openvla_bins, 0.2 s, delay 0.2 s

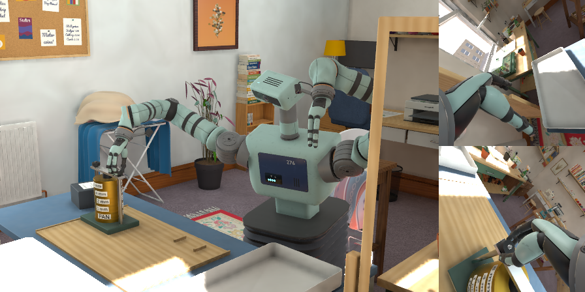R -345 87 1809, -1 97 24, -45 21 -87, 26, tips 12 19 105, 18 58 106, 3 58 106. L 259 -19 1442, 0 97 24, 28 -23 93, 81, tips 13 10 103, 18 -89 104, 3 -90 105. Base. Camera 1557, 1 -97 -24

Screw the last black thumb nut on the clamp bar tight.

128 128 128 128 128 128 19 129 140 122 127 120 124 128 124 127 128 128 128 128 128 128 255 128 128 128 128 128 128 128 128 128 128 128 128
